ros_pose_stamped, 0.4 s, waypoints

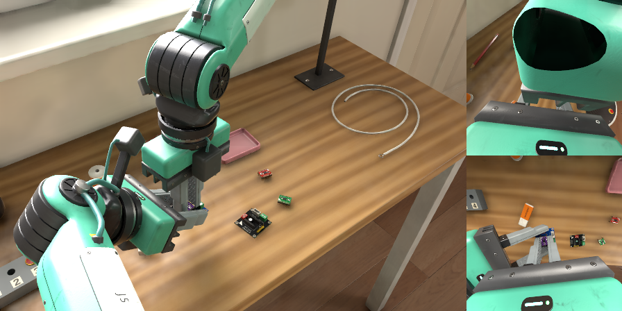R 573 -113 84, 3 5 -100, -56 -83 -6, 14. L 575 -112 72, -46 -66 -59, -83 56 1, 41. Camera 469 288 565, 8 -72 -69, -99 -14 4
right_pose: {position: {x: 0.5730, y: -0.1128, z: 0.0839}, orientation: {x: -0.956, y: 0.292, z: -0.006, w: 0.028}}
right_gripper: {position: 0.0144}
left_pose: {position: {x: 0.5752, y: -0.1115, z: 0.0718}, orientation: {x: 0.419, y: -0.788, z: 0.209, w: 0.401}}
left_gripper: {position: 0.0409}

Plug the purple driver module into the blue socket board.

right_pose: {position: {x: 0.5731, y: -0.1132, z: 0.0859}, orientation: {x: -0.956, y: 0.294, z: -0.010, w: 0.022}}
right_gripper: {position: 0.0004}
left_pose: {position: {x: 0.5757, y: -0.1117, z: 0.0804}, orientation: {x: 0.415, y: -0.785, z: 0.214, w: 0.407}}
left_gripper: {position: 0.0299}
